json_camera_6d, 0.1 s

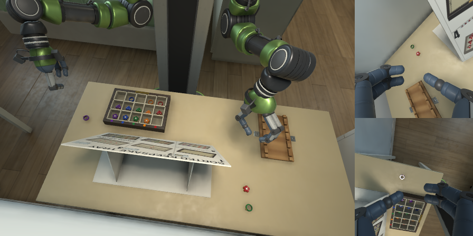R -403 -128 689, -3 48 88, -19 -86 47, 37, tips 0 -28 130, 12 26 130, -12 26 131. L 240 61 596, 7 93 37, -59 -26 76, 34, tips 0 26 129, 12 -25 131, -12 -25 131. Base. Camera 730, 3 -48 -88
{"right": {"position": [-0.403, -0.128, 0.689], "rotation": [-0.981, 0.153, -0.115, -0.189, -0.864, 0.467], "gripper": 0.037, "thumb": [0.000, -0.028, 0.130], "index": [0.012, 0.026, 0.130], "middle": [-0.012, 0.026, 0.131]}, "left": {"position": [0.240, 0.061, 0.596], "rotation": [-0.806, 0.270, -0.527, -0.588, -0.263, 0.765], "gripper": 0.034, "thumb": [0.000, 0.026, 0.129], "index": [0.012, -0.025, 0.131], "middle": [-0.012, -0.025, 0.131]}, "base": [0.000, 0.000, 0.000]}

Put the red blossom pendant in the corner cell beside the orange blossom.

{"right": {"position": [-0.403, -0.128, 0.689], "rotation": [-0.981, 0.150, -0.120, -0.189, -0.866, 0.464], "gripper": 0.037, "thumb": [0.000, -0.027, 0.130], "index": [0.012, 0.026, 0.131], "middle": [-0.012, 0.026, 0.131]}, "left": {"position": [0.230, 0.092, 0.593], "rotation": [-0.971, 0.088, -0.223, -0.239, -0.319, 0.917], "gripper": 0.034, "thumb": [0.000, 0.027, 0.130], "index": [0.012, -0.026, 0.131], "middle": [-0.012, -0.025, 0.131]}, "base": [0.000, 0.000, 0.000]}
